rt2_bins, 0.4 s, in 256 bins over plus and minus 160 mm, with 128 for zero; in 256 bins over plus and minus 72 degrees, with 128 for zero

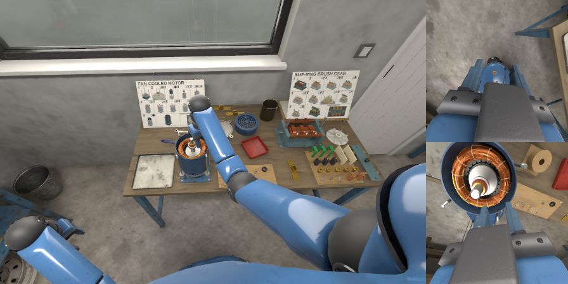R 610 -77 281, 2 1 -100, 36 -93 0, 36. L 333 443 223, 13 12 -99, 67 -75 0, 58. Base. Head -13 53. Camera 103 -15 953, 59 -13 -80, -22 -98 0

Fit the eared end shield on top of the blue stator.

0 129 55 105 128 128 130 79 128 128 128 128 128 128 99 128 128 128 128 128
